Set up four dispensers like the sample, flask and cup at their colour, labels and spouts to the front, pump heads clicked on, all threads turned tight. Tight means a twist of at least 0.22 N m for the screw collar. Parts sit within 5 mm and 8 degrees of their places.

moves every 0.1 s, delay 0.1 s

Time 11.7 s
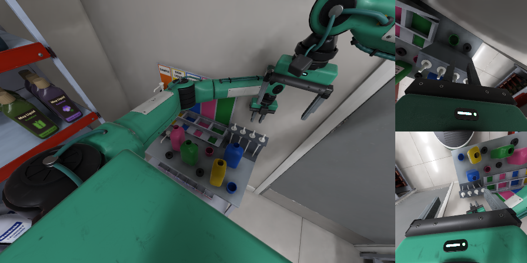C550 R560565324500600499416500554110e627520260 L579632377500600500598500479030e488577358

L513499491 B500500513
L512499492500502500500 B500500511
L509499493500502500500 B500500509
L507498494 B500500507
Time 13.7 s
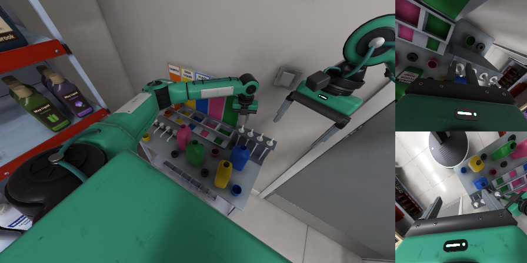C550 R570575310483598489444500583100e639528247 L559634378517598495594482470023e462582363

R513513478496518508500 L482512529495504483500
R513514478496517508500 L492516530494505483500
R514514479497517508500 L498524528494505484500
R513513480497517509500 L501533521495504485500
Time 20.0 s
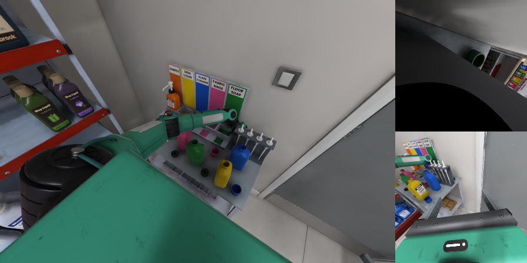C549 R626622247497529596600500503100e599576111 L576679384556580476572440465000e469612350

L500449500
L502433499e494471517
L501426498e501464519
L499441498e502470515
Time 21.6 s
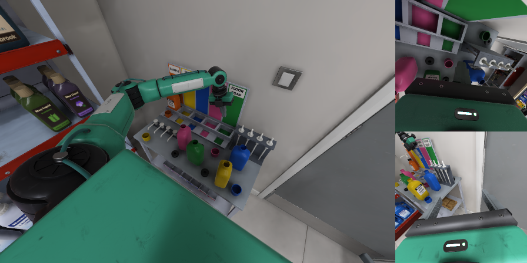C549 R626623247497529596600500503100e599576111 L536630385526596490587472459000e434582363

L493557500504500510500
L496556500505500509500
L496555500505500509500e518516497
L497551500504500508500e519515497
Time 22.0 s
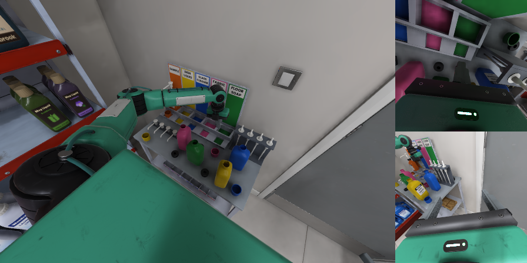C550 R626623247497529596600500503100e599576111 L532653386511599495590488457000e437589361

L498540500503500507500e517513497
L498528500502500505500
L498514500
L499506500501500501500
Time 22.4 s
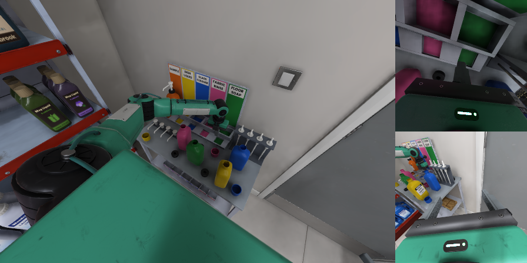C550 R626623247497529596600500503100e599576111 L531671386501600500590499457000e444595360

L499501500
hold
hold
hold
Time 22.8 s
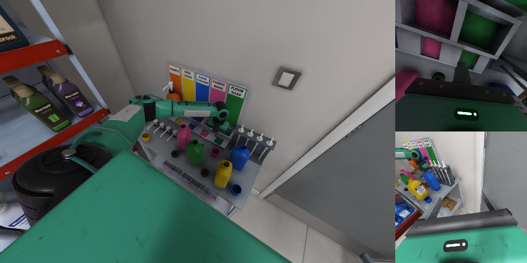C550 R626623247497529596600500503100e599576111 L531673386500600500590500457000e445596360

hold
L501482500500501500530
L505465499500502500500
L513452499500503499500
L520450497500504500500e514479508
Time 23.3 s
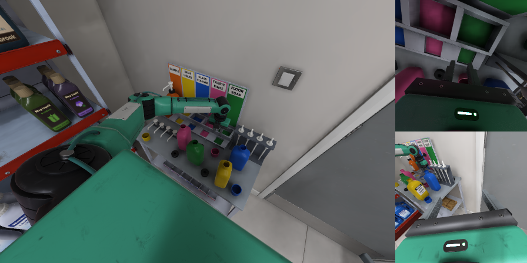C550 R626623247497529596600500503100e599576111 L532664386500600501590500456030e444593361

L527449496500504500500
L532451496500503500500
L535455495500503500500
L537456495500503500500
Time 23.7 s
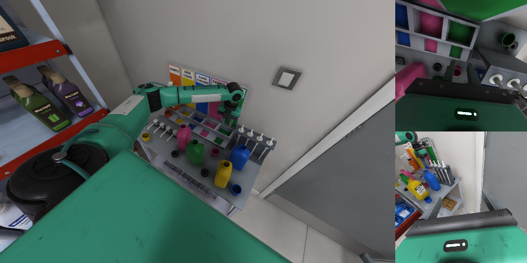C550 R626623247497529596600500503100e599576111 L544643385500600501587500451030e452585364

L538458495500503500500
L540459496500503500500e542478499
L539461495500503500500
L536463496500503500500
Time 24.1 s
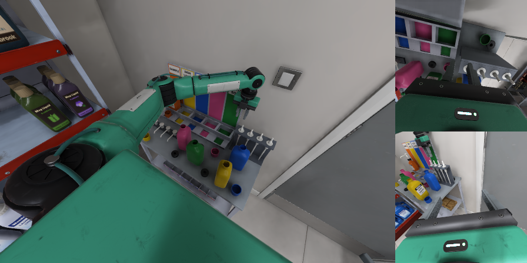C550 R626623247497529596600500503100e599576111 L561627383500600500585500447030e468577365

L530469496
L521478497500502499500
L510488498
L502495500
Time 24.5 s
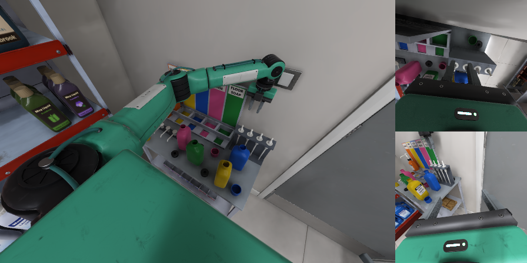C549 R626623247497529596600500503100e598576111 L572615382500600500583500444030e481571363

hold
hold
hold
L485507493500500500540
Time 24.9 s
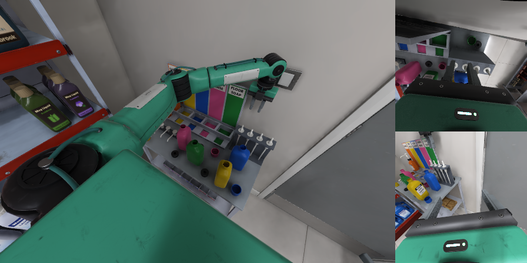C550 R626623247497529596600500503100e599576111 L573615382500600500583500444030e483570362

L469515486500500500540
L457521481500500500534e456516508
L453522479e453515506
L451524477e452514504
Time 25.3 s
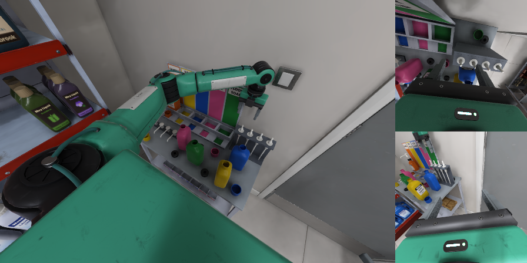C550 R626623247497529596600500503100e599576110 L561621376500600500583500444074e471574365

L452524477
L452524476
L452526477
L456531480
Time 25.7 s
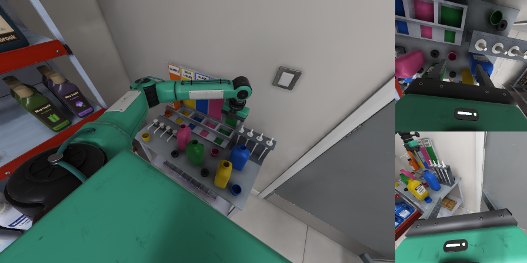C550 R626623247497529596600500503100e599576111 L541632366500600501583500444074e451580365

L463539483
L475547488e478517492
L484553492e488519492
L492553496e497520493
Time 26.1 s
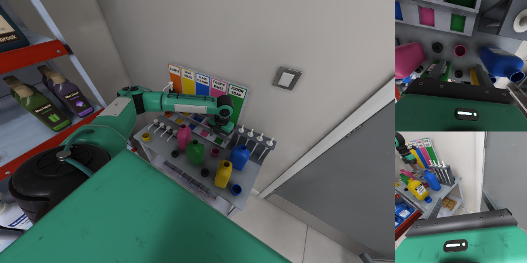C549 R626623247497529596600500503100e599576111 L529646361500600500583500444074e437587362

L496551497e502521493
L499542499e504517494
L499531500
L499516500
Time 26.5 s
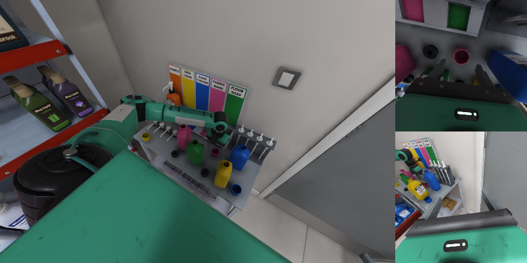C550 R626623247497529596600500503100e599576111 L527669360500600500583500444074e436595359

hold
hold
hold
hold
L501512501
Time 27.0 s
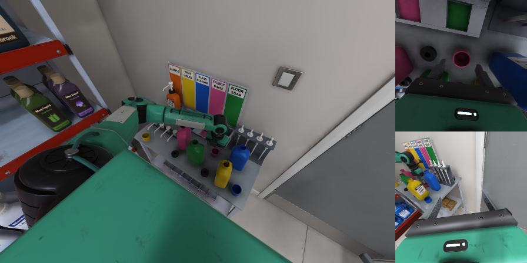C550 R626623247497529596600500503100e599576111 L527672360500600500583500444074e437597359

L502524502
L502526501
L501517501
L499508499
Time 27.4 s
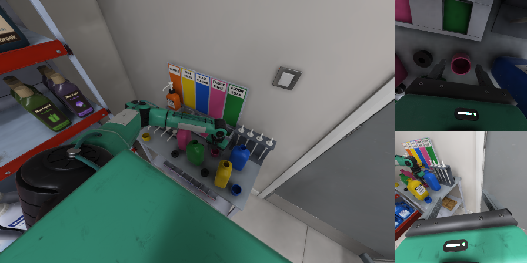C550 R626623247497529596600500503100e599576111 L528680361500600500583500444074e438600357

L499502499
L499499500
L499499500500500500472
hold
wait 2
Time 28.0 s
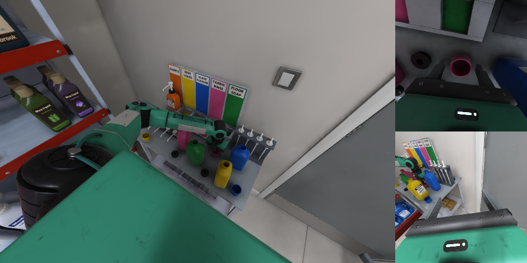C550 R626623247497529596600500503100e599576111 L528682360500600500583500444074e439601357

hold
hold
hold
hold
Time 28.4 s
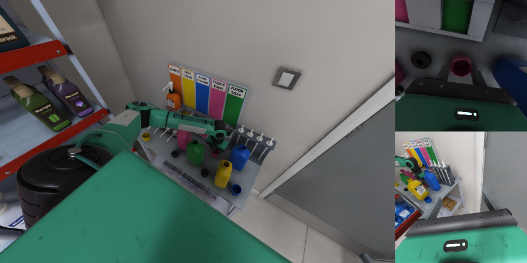C550 R626623247497529596600500503100e599576111 L528682360500600500583500444049e439601357

hold
L499498500
L499494500
L499483500
L499473501
L496473507
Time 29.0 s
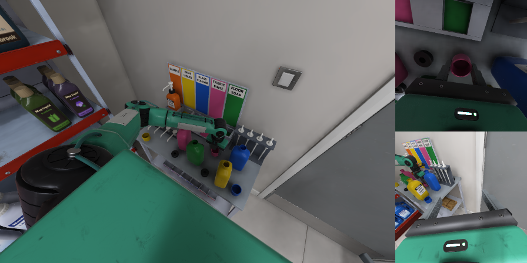C550 R626623247497529596600500503100e599576111 L528679360500600500583500444049e438600357

L492481516
L487492530e492488504
L483500540
L480505548
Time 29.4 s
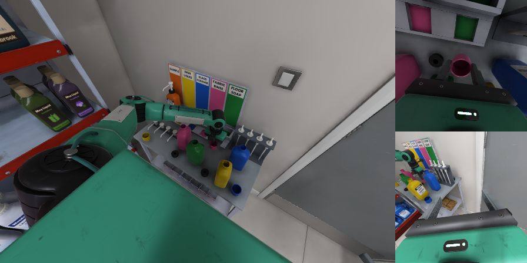C549 R626623247497529596600500503100e599576111 L525671367500600500583500444049e435595359

L479506550
L480505548
L481504545
L485503536
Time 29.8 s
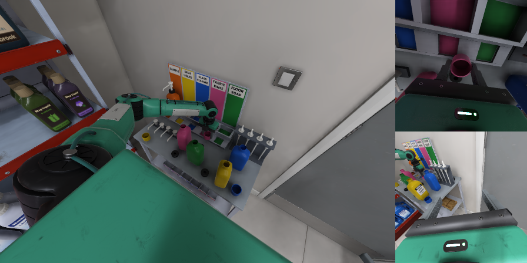C550 R626623247497529596600500503100e599576111 L516673390500600500583500444049e432593359

L489502526
L493501514
L496500506
hold
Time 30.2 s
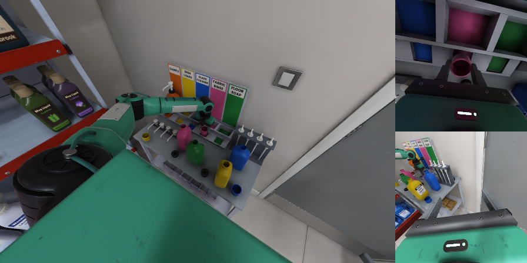C550 R626623247497529596600500503100e599576110 L512674399500600500583500444049e433593359

hold
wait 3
L501505499
L503510498
L503511498e507503500
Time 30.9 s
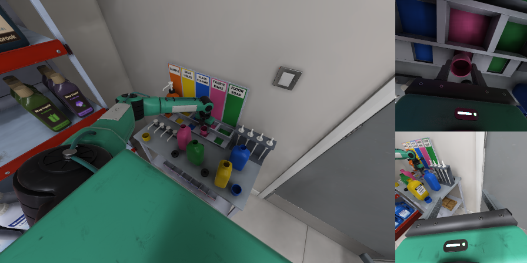C550 R626623247497529596600500503100e599576111 L512675399500600500583500444049e433593359

L501508499
L500506499
L499506499
L499503500
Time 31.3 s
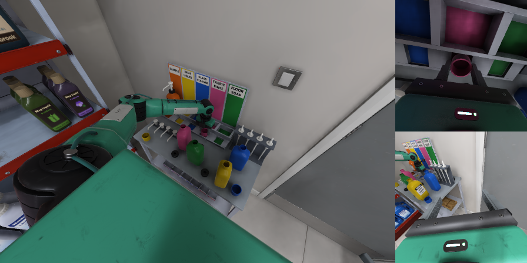C550 R626623247497529596600500503100e599576111 L513679399500600500583500444049e435595359

hold
hold
hold
hold
L499502500500500500513
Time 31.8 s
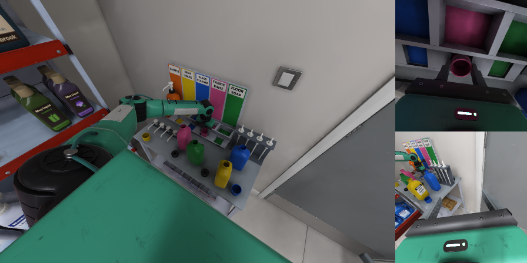C549 R626623247497529596600500503100e599576111 L513680399500600500583500444049e435595359

hold
hold
hold
L499497499
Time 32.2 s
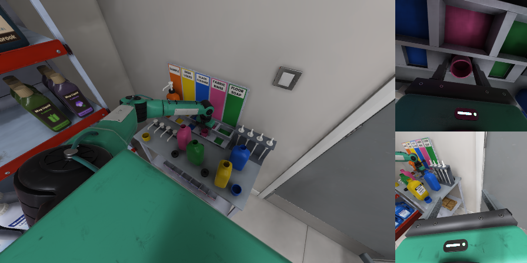C550 R626623247497529596600500503100e599576111 L513681399500600500583500444062e435595359

L499496499
L499488500500500500512
L498475500
L492466501
